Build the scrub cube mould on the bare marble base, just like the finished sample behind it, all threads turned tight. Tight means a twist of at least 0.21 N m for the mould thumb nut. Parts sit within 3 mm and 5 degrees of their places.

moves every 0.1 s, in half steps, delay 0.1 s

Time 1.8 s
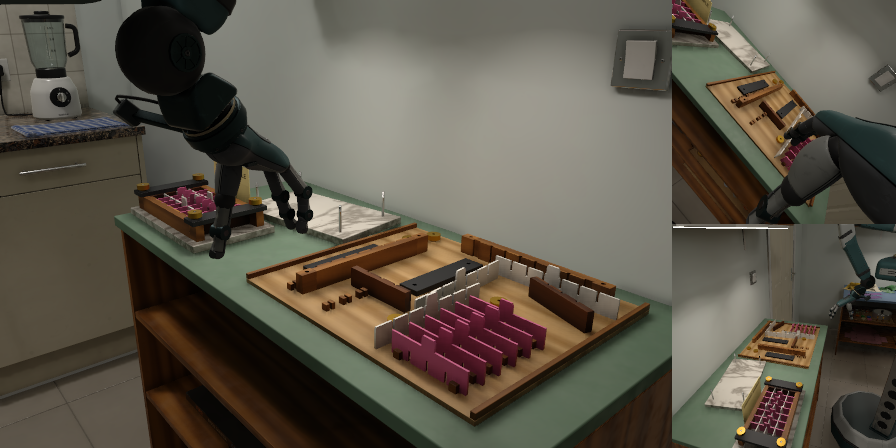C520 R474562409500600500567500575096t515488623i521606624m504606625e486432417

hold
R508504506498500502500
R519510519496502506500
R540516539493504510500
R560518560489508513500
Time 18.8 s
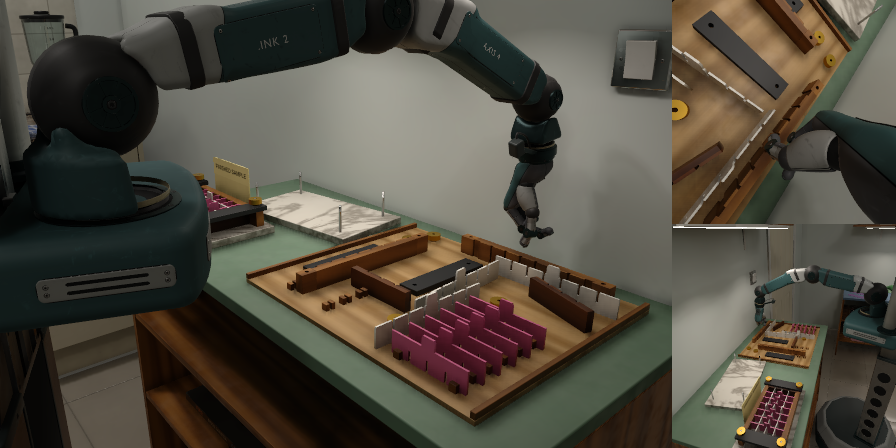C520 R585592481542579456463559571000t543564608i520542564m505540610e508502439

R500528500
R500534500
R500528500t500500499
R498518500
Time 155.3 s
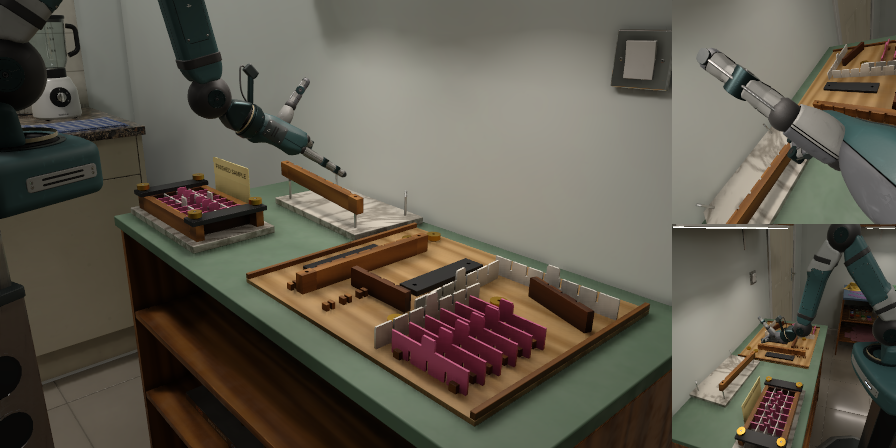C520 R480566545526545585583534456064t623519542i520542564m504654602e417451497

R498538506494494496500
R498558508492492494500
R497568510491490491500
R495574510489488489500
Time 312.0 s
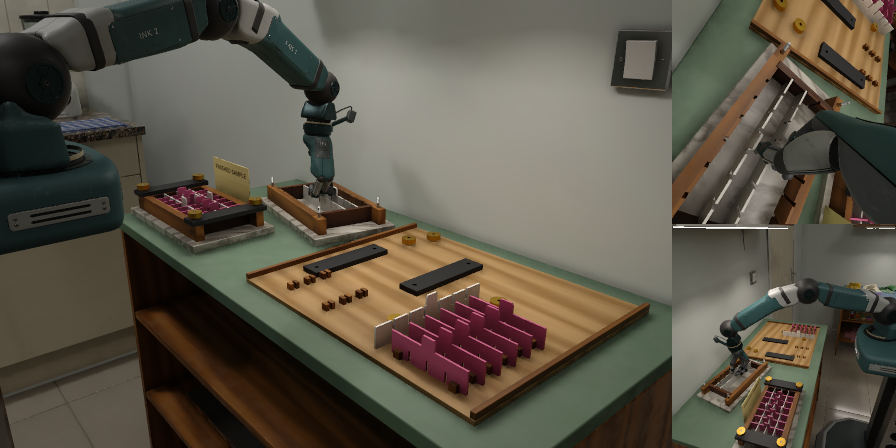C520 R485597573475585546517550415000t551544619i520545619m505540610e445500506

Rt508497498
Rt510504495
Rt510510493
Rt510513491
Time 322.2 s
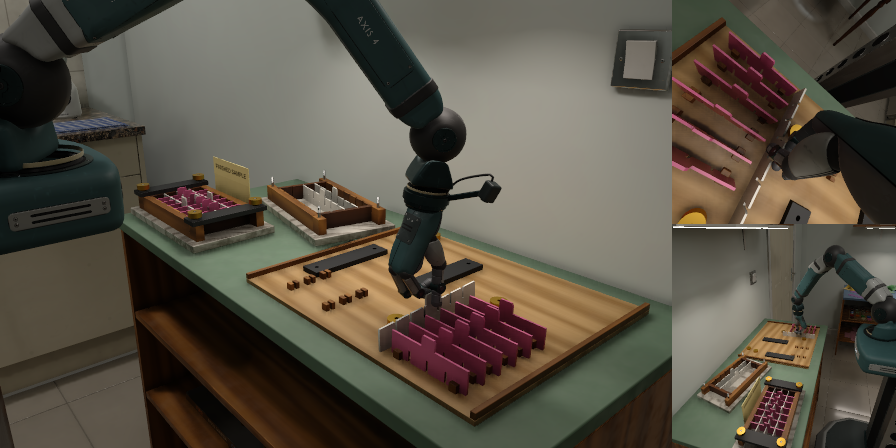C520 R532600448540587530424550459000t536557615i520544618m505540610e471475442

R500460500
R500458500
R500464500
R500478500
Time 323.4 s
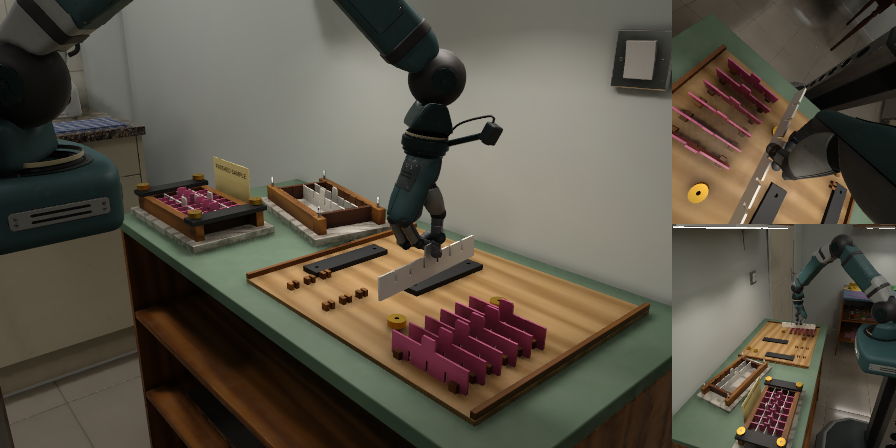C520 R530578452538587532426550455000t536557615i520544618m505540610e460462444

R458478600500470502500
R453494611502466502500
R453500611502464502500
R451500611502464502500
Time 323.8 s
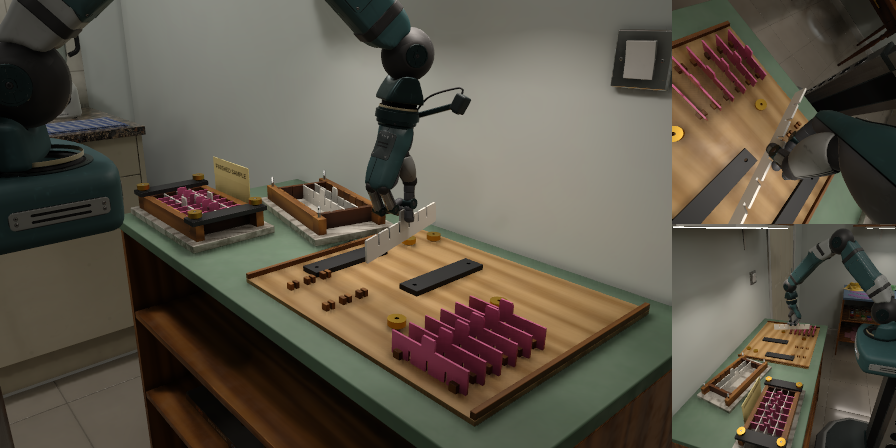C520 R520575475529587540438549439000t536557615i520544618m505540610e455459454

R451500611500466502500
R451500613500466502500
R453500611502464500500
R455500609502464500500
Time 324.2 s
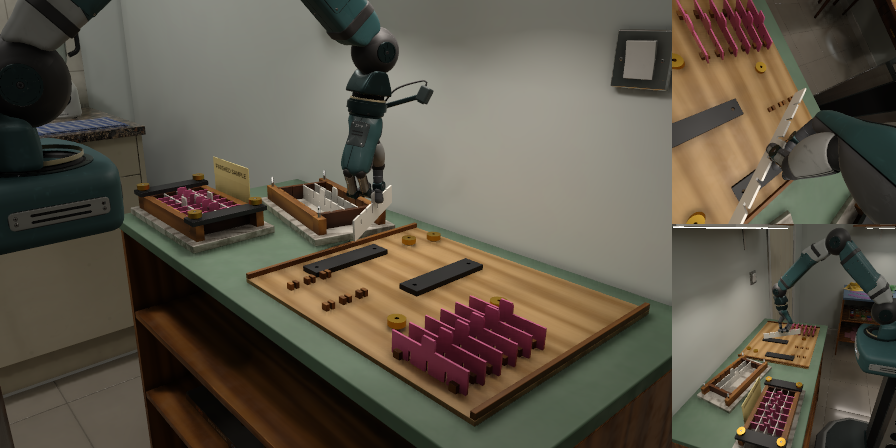C520 R509575499517587546454549426000t536557615i520544618m505540610e450459465

R453500611500464502500
R455500611500466502500
R455500613500466502500
R455500611502466502500
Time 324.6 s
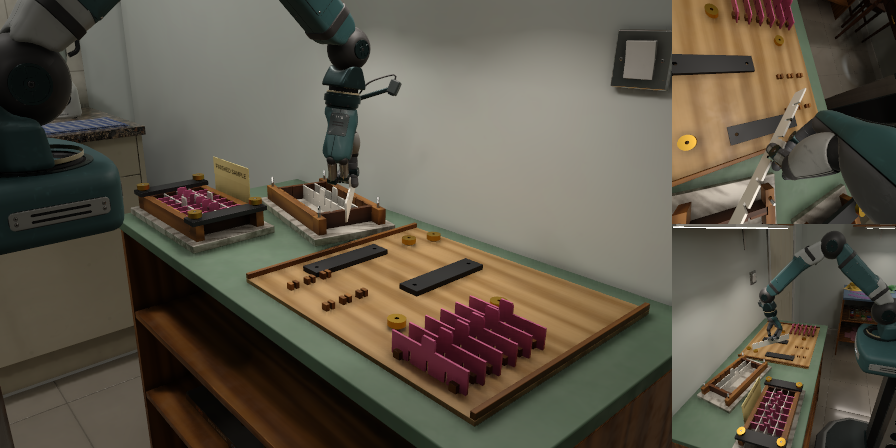C520 R498575524504587549473548417000t536557615i520544618m505540610e446462477

R455500613502464502500
R455500613502464502500
R453500613502466502500
R455500613502466502500
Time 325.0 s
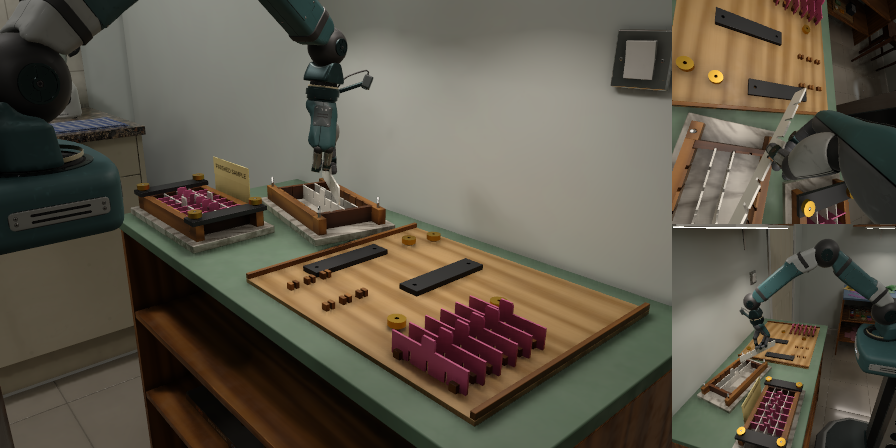C520 R488575548490587549494548413000t536557615i520544618m505540610e442469489

R455504611502466502500
R462520596502470502500
R471536576502476502500
R485544545502486500500
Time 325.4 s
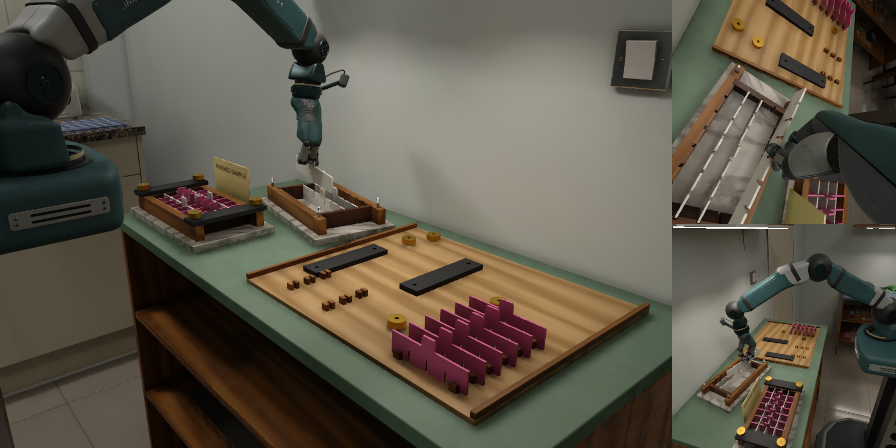C520 R479579568478586545512549413000t536557615i520544618m505540610e440482501

R495540518
R500522502
R502508498500500500500
hold
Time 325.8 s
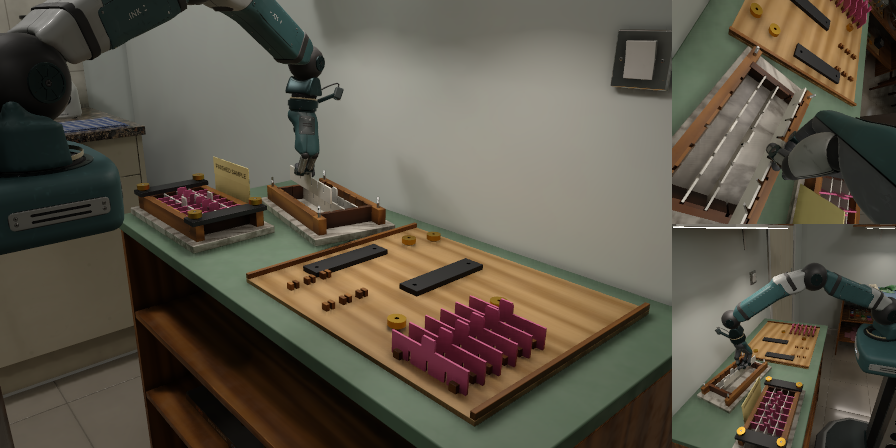C520 R478584571477586545514549414000t536557615i520544618m505540610e440486503

hold
hold
hold
R500502500
R500508500
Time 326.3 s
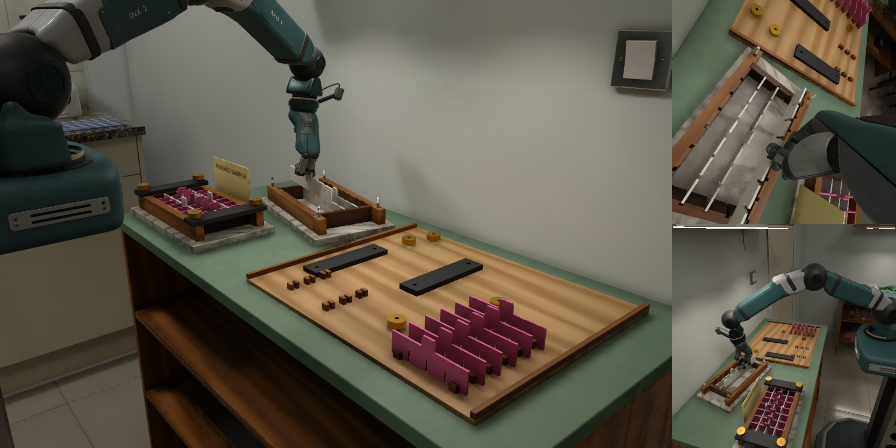C520 R478585571477586545514549414000t536557615i520544618m505540610e440486503

R500510500
R500512500
R500512502
R500512502
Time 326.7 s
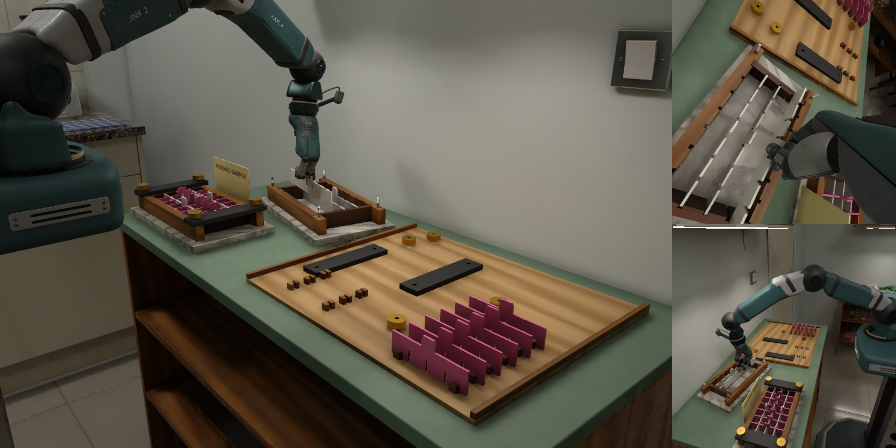C520 R478587571477586545514549414000t536557615i520544618m505540610e440488504

R500512500
R500510498
R500508498
R500508498
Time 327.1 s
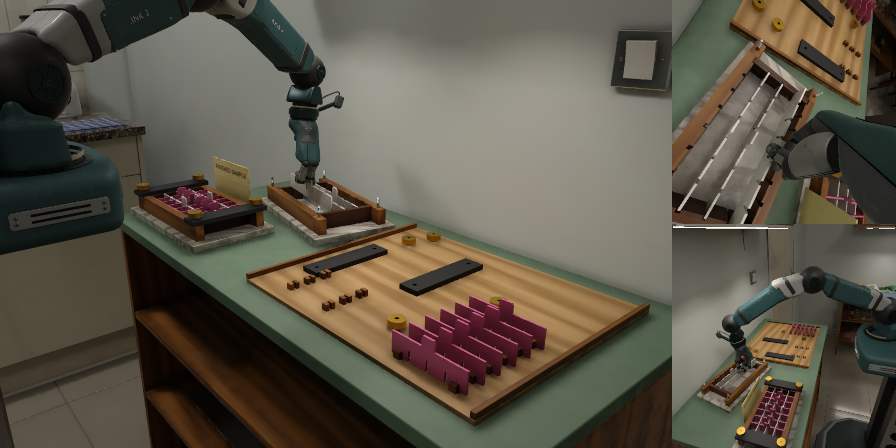C520 R478589571477586545514549414000t536557615i520544618m505540610e441489504

R500508500
R500510500
R500510500
R500510500
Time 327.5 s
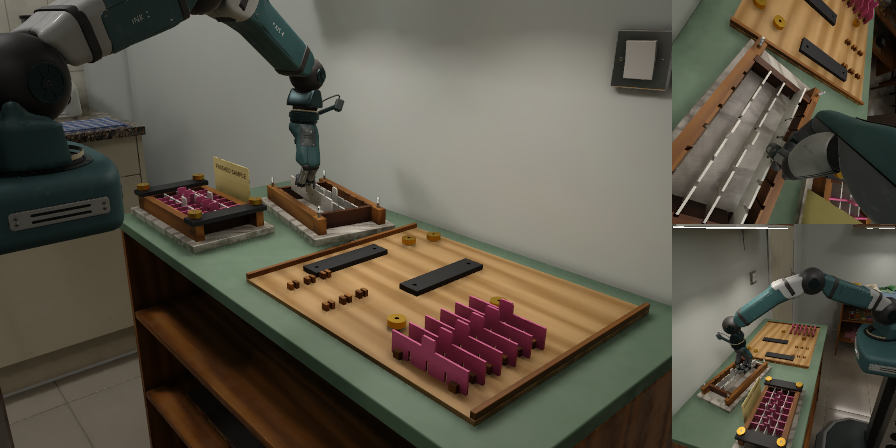C520 R478591571477586545514549414000t536557615i520544618m505540610e441490505

R500510500
R500512500
R500512500
R500510500
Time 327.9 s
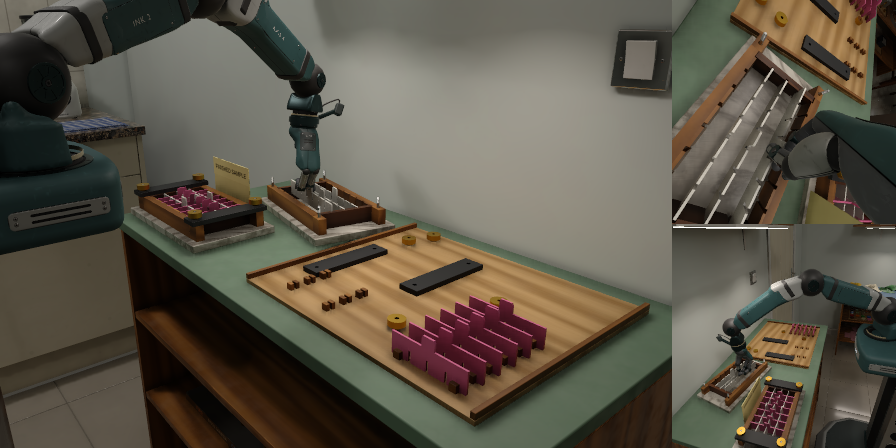C520 R478594571477586545514549414000t536557615i520544618m505540610e441491505

R500510500
R500510500
R500512500
R500512500
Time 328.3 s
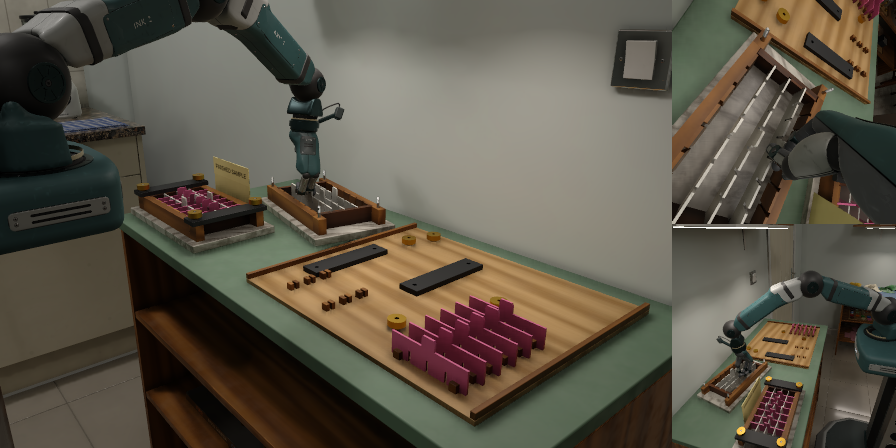C520 R478596571477586545514549414000t536557615i520544618m505540610e441493505

R500510500
R500506500
hold
hold
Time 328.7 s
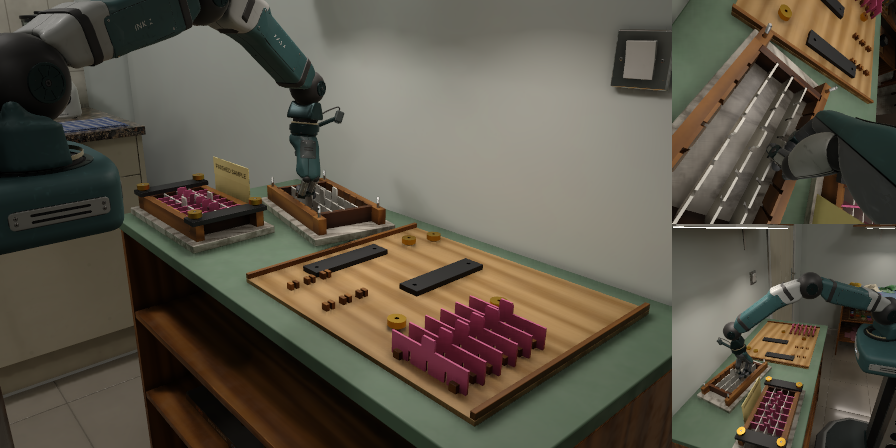C520 R478597571477586545514549414000t536557615i520544618m505540610e441494506

Rt506489504i500500501
Rt507481507i500500501
Rt507479507i500501500
Rt507488503i500500499
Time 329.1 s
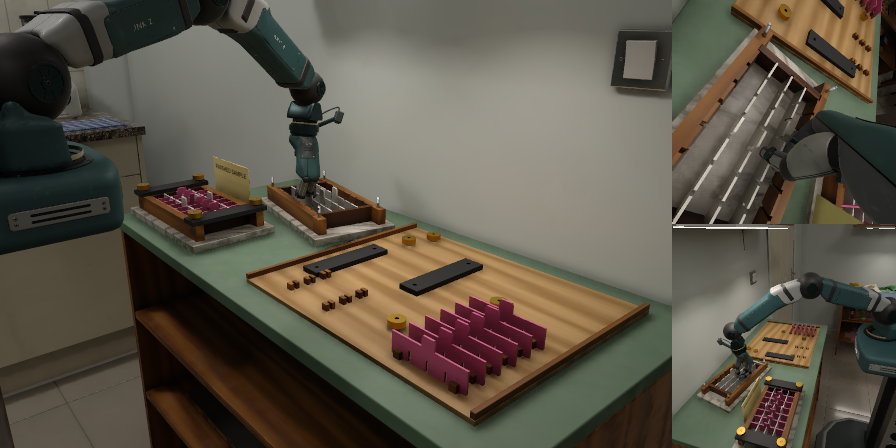C520 R478597571477586545514549414000t542541621i520544619m505540610e441494506

Rt507503497
Rt507509495
Rt507510494
Rt506510494
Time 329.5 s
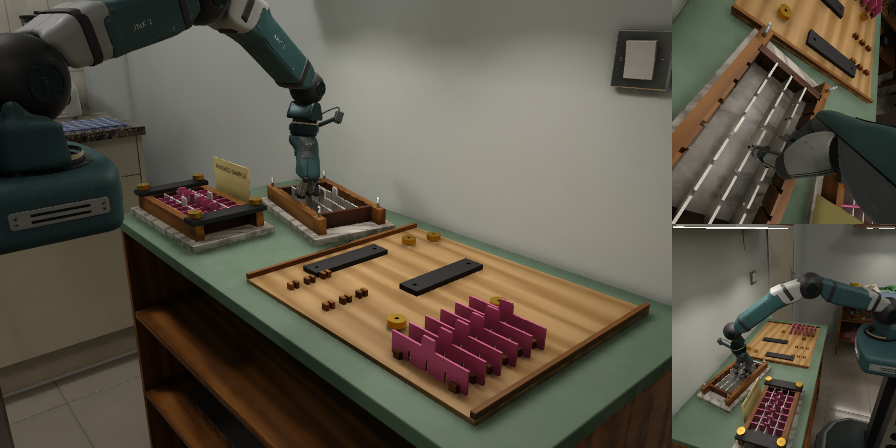C520 R478598571477586545514549414000t551545618i520543618m505540610e441494506

Rt506509494
Rt506510493
Rt507510492
Rt508509492
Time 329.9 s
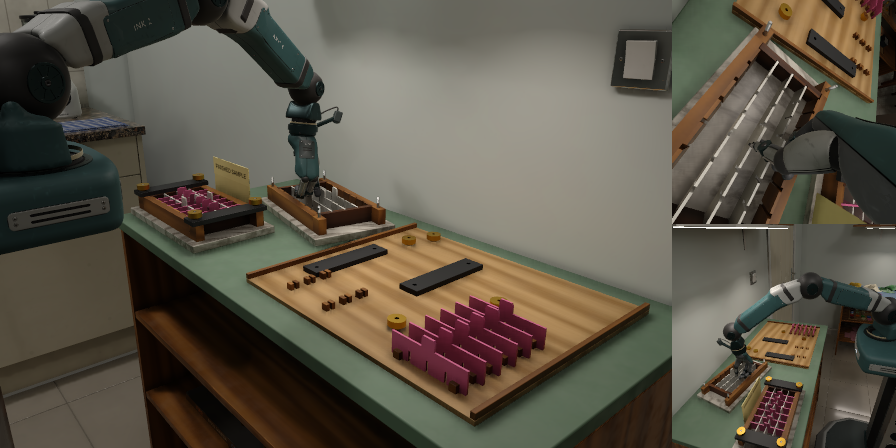C520 R477598572477586545515549414000t553549616i520544618m505540610e441494506

hold
R508500495t505508493
Rt501507495
Rt498507496
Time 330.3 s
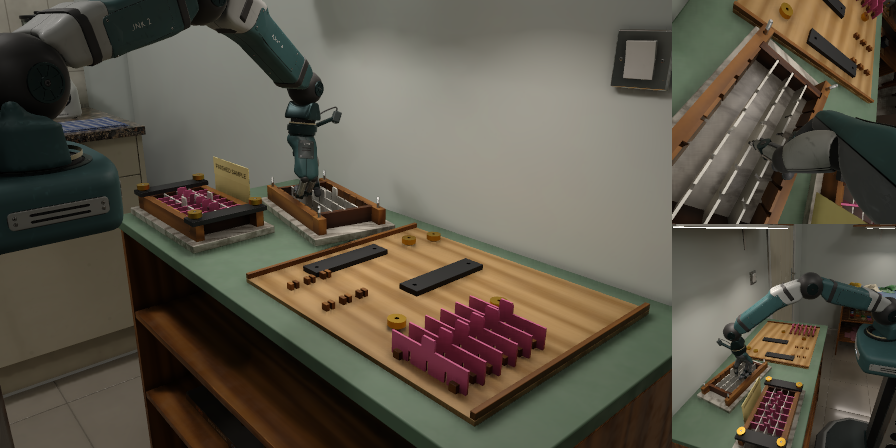C520 R477598572477586545515549414000t554549615i520544618m505540610e441494506

Rt498508496
Rt499509496
R502500496t496503502
Rt495502503
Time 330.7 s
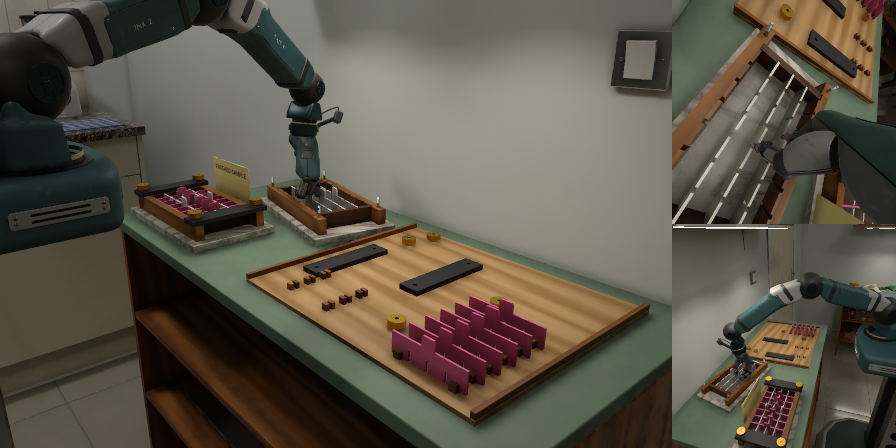C520 R478598572477586545515549414000t550549616i520544618m505540610e441494506

Rt493501503
Rt500495502
Rt503495500
Rt503496500
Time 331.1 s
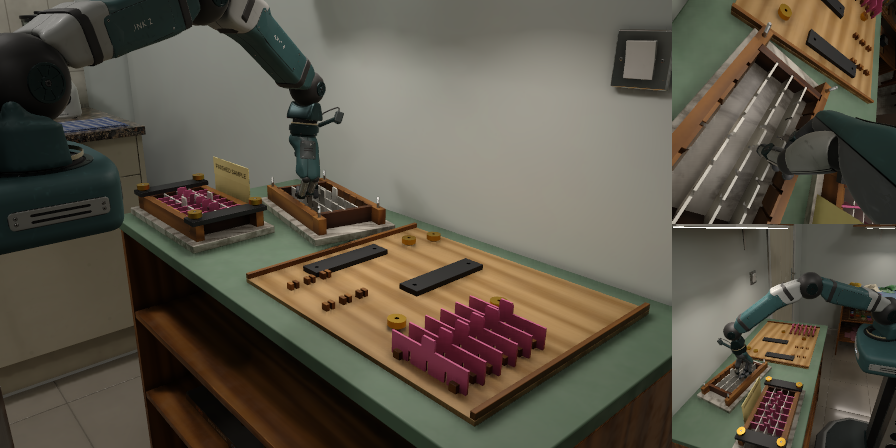C520 R478598571477586545514549414000t547547619i520543618m505540610e441494506

hold
Rt501499499
hold
hold
Rt501500500
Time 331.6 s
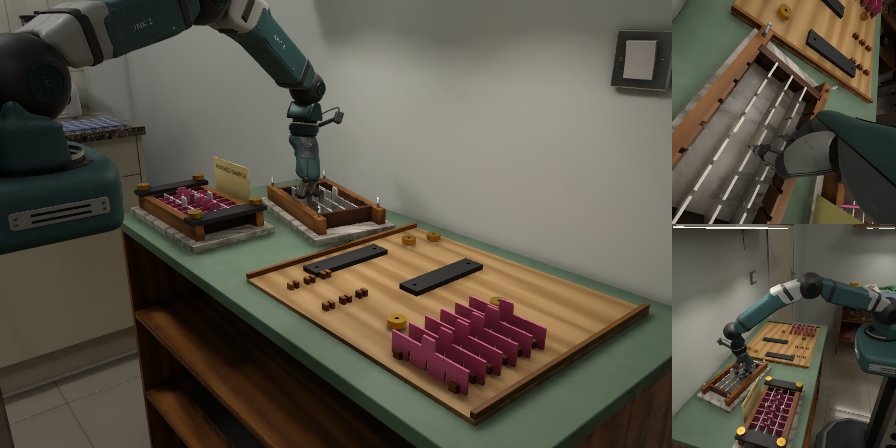C520 R478598571477586545514549414000t549545618i520543618m505540610e441494506

hold
hold
R500490500
R498476498
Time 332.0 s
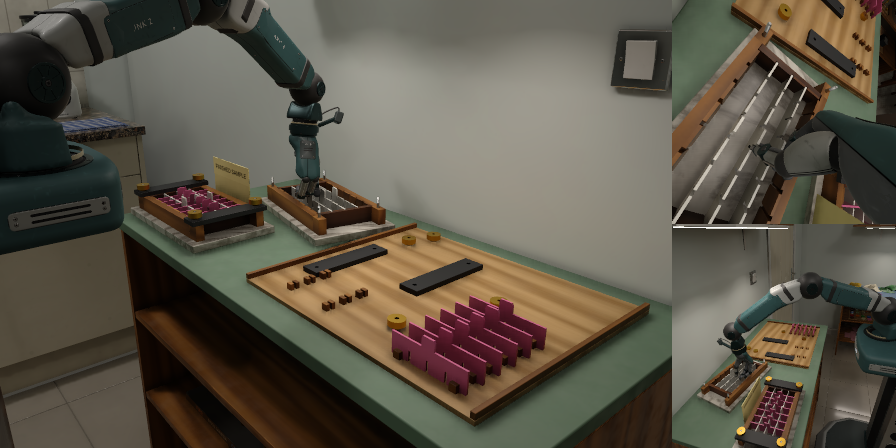C520 R478598571477586545514549414000t550545618i520544618m505540610e441494506

R498460498
R498450500
R500454502
R500468500
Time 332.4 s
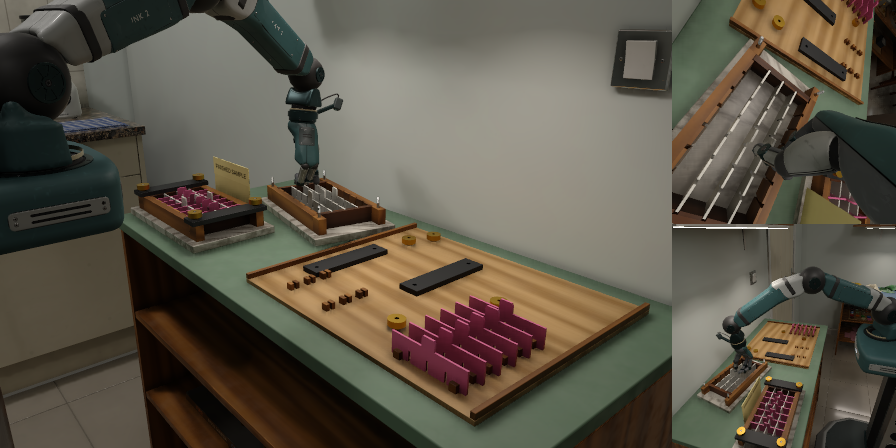C520 R477588571477586545514549414000t550545618i520544618m505540610e440488504

R500482498
hold
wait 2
Rt497504499
R500500500
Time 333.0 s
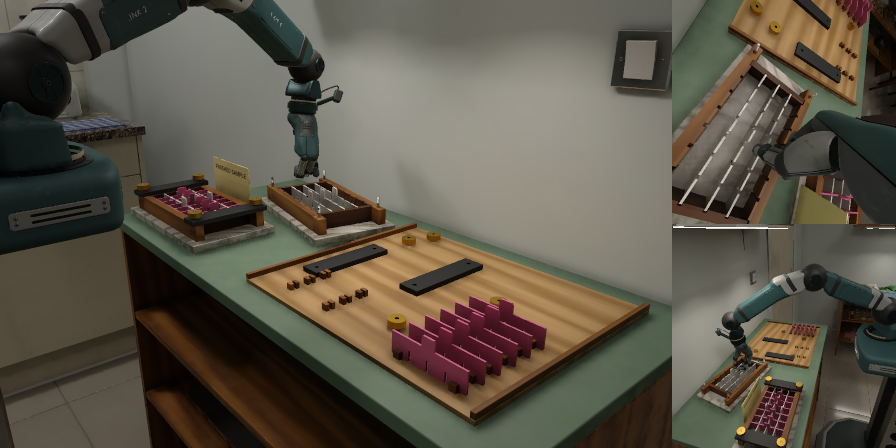C520 R477586571477586545514549414000t550545618i520544618m505540610e440486503

hold
hold
hold
R500500500
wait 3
R509492489502492502500
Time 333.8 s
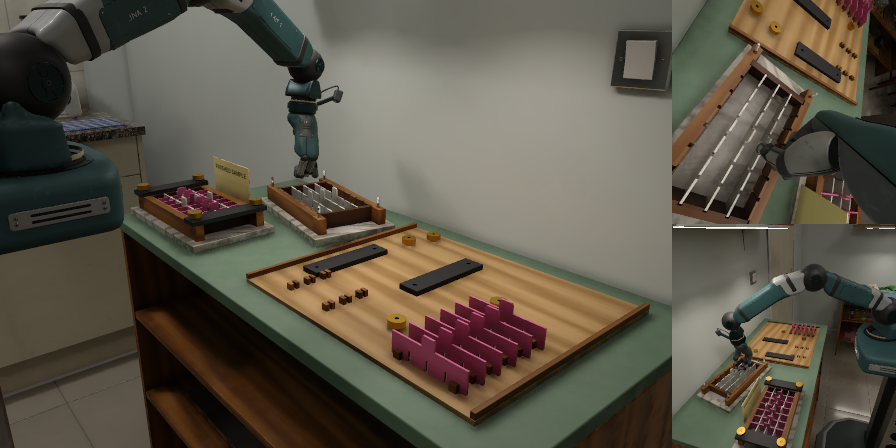C520 R477586571477586545514549414000t547549617i520544618m505540610e440486503

R520486473504480504500
R535488450508464506500
R546496431509452509500
R557498419509442509500
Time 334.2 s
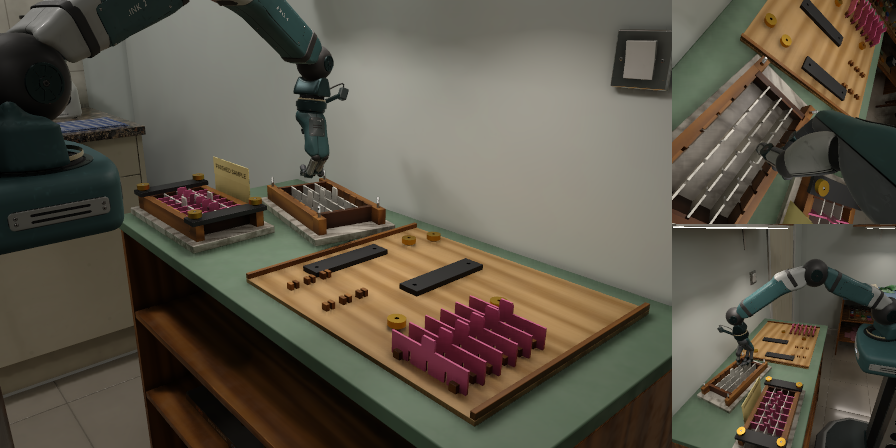C520 R483584561463583542532554422000t547549617i520544618m505540610e444481498

R559500413511436509500
R562502412511434509500
R559502413511434509500
R559500415512434507500
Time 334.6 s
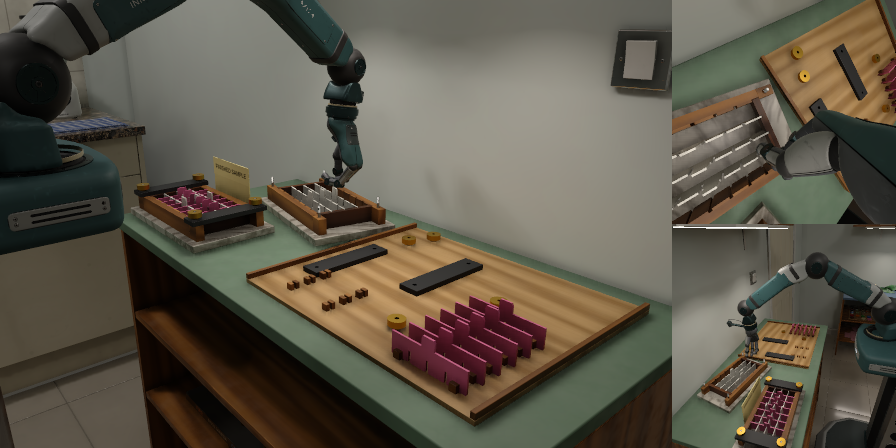C520 R494584545444578529556561444000t547549617i520544618m505540610e450479491

R557500415512434507500
R557500413512434505500
R557502413512434505500
R555500415510434505500
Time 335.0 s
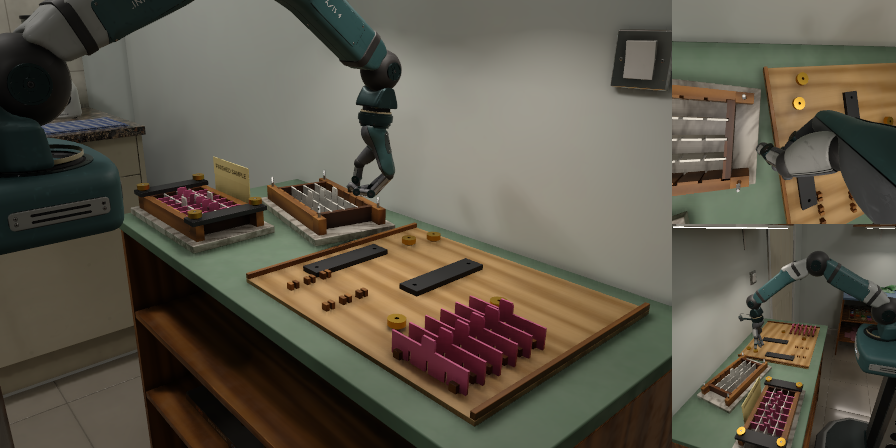C520 R507584523432574502573567485000t547549617i520544618m505540610e460479480

R555500415510434505500
R555500415510434503500
R555500415510434503500
R553500415510434501500
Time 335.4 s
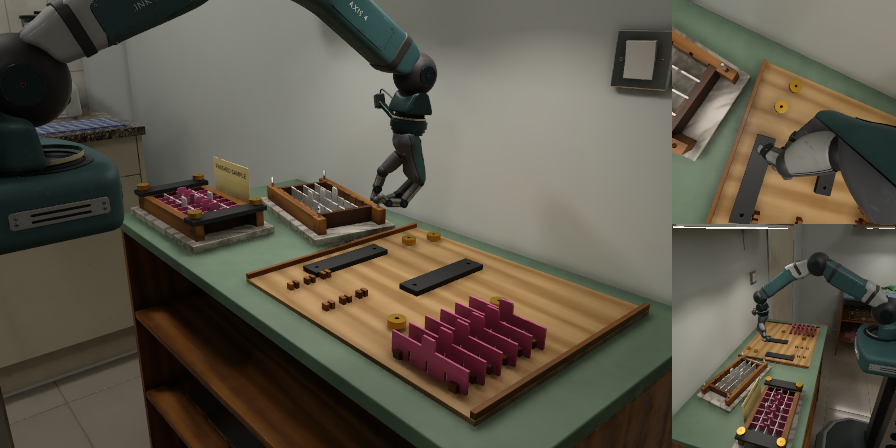C520 R519584504436573475568569524000t547549617i520544618m505540610e466481472

R551500415510432501500
R551500413508432500500
R551500413508434500500
R551500413508434500500
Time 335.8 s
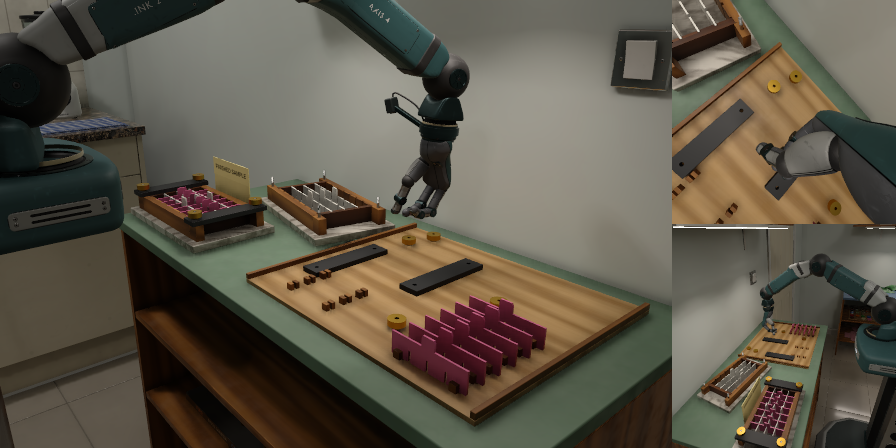C520 R531584485453575453548566558000t547549617i520544618m505540610e471484464

R551498413508432498500
R552498411506432498500
R550498411506434498500
R550500411506434498500
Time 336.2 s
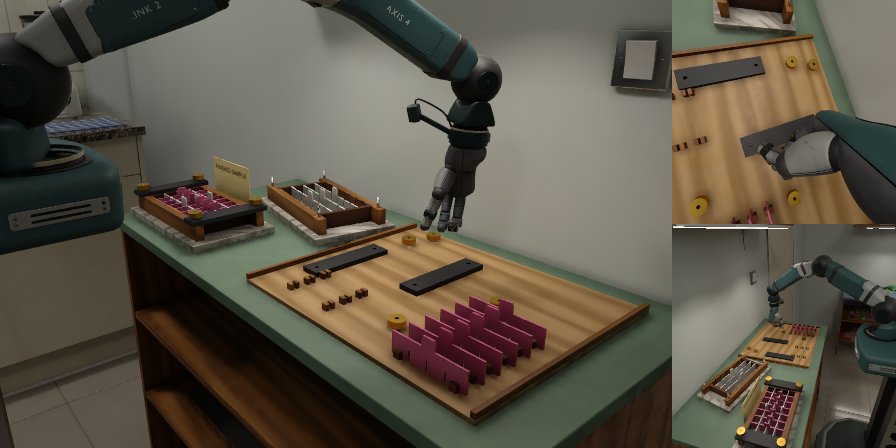C520 R543584466480578440516562576000t547549617i520544618m505540610e475486455

R550500411506432498500
R550500411504432498500
R550500409504434498500
R547504413504438498500
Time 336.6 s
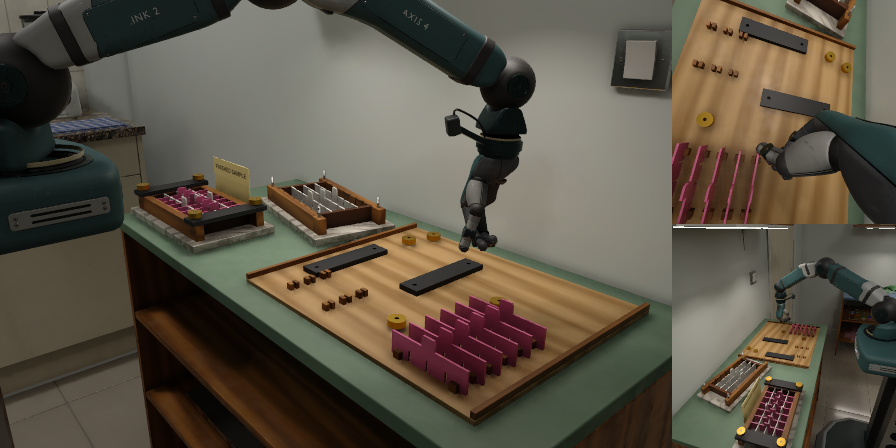C520 R554584447510580441479560577000t547549617i520544618m505540610e478490447

R541512424502444498500
R527526452502462498500
R513534477500482498500
R504524492500494498500
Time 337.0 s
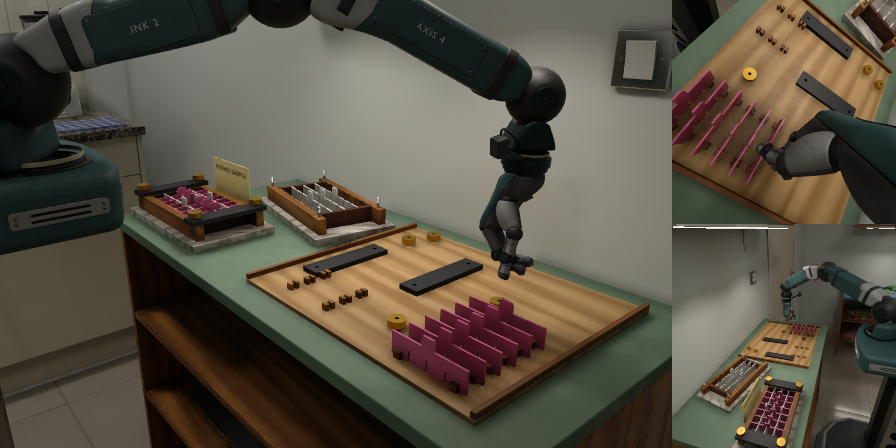C520 R561589436527581448458559569000t547549617i520544618m505540610e480495441

hold
hold
R500498502500500500500
hold
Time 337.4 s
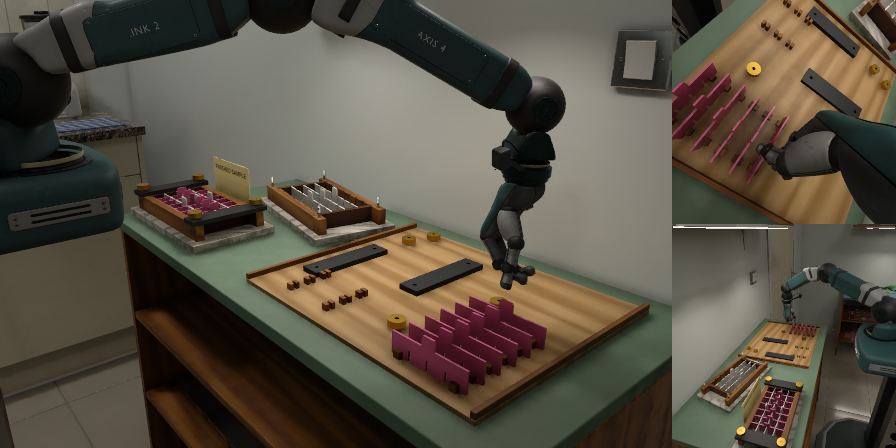C520 R561590436528581448458559569000t547549617i520544618m505540610e480496441

R500504500
R500518500
R500534500
R500542500
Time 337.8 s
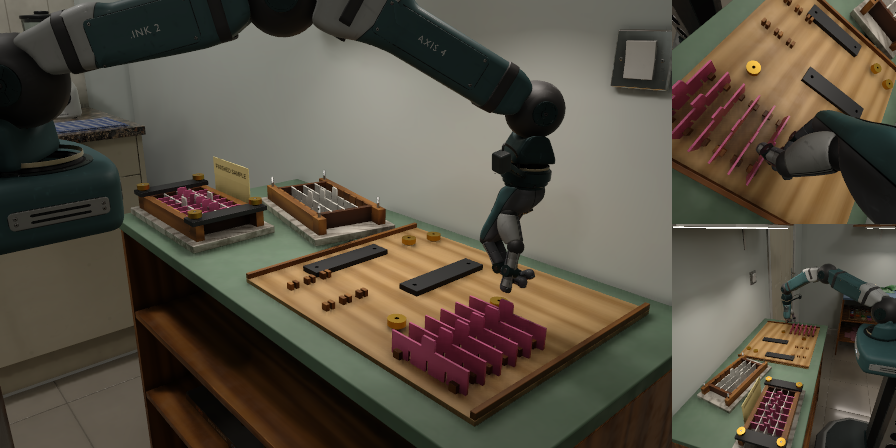C520 R561593436528581448458559569000t547549617i520544618m505540610e481498441

R500540500
R498528500
R496520498
hold
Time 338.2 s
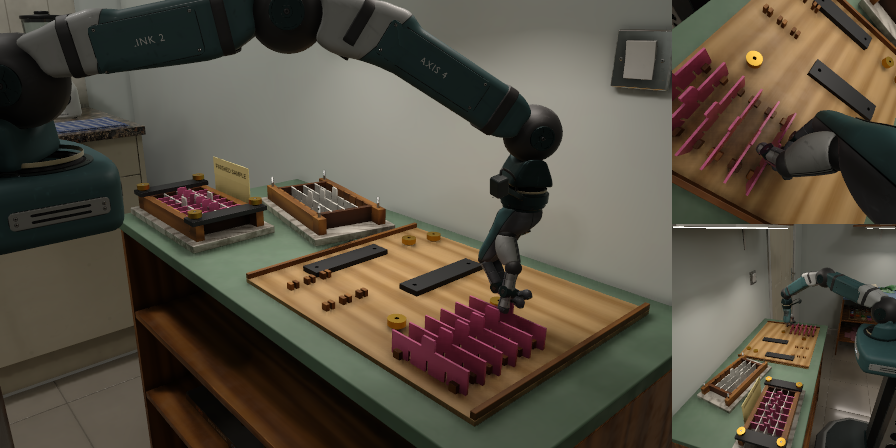C520 R561600436528581448458559569000t547549617i520544618m505540610e482502441

hold
R500500500
hold
Rt491509497
hold
Rt492508498
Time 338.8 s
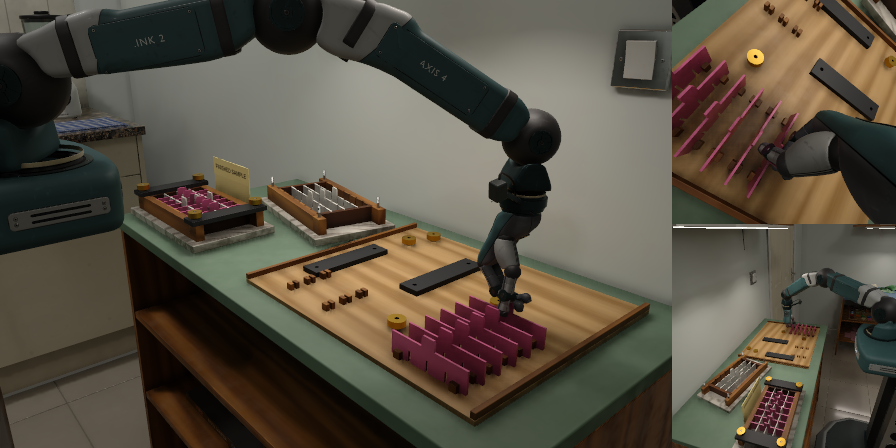C520 R561600435528581448458559569000t540555616i520544618m505540610e482502441

Rt492504499
Rt493505499i500499500
Rt493505499i500498500
Rt493506498i500497499
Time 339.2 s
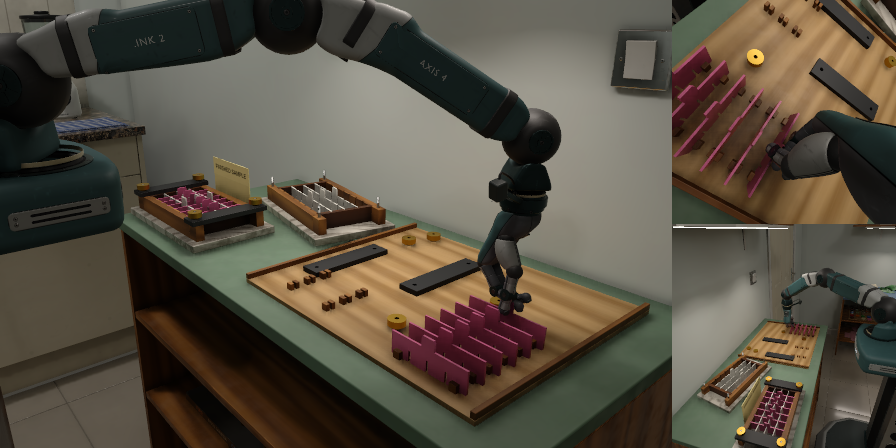C520 R561600435528581448458559569000t537557616i520544619m505540610e482502441

hold
Rt495504499
hold
hold
R500490500
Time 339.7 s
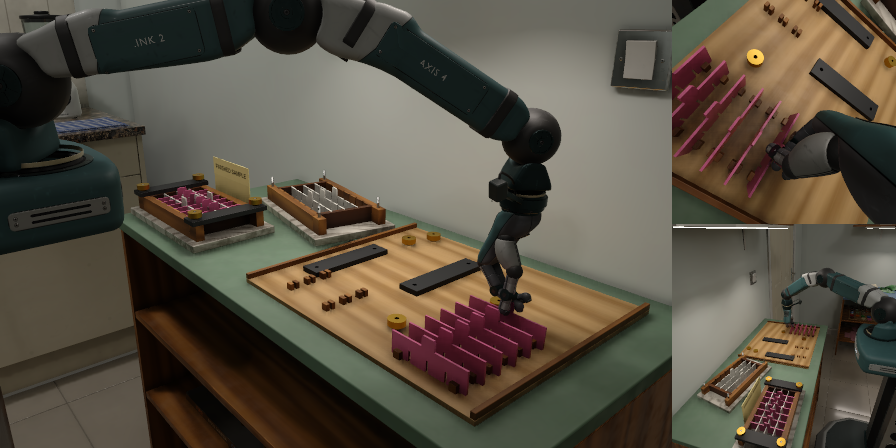C520 R561600436528581448458559569000t536557616i520544619m505540610e482502441

R500478500
R500464500
R498458500
R500458500
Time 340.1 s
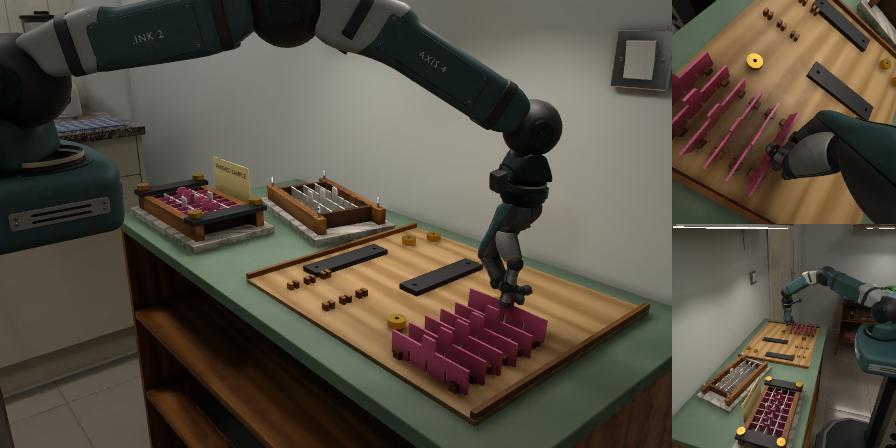C520 R561595436528581448458559569000t536557616i520545619m505540610e481497441

R500464500
R500480500
R500492500
hold
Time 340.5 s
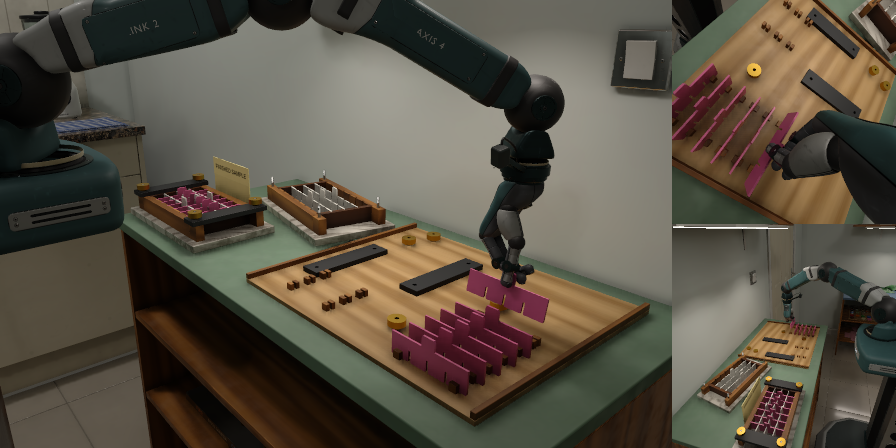C520 R561589435528581448458559569000t536557616i520545619m505540610e480495441

hold
R498480504
R495460512500504500500
R482448537500512500500
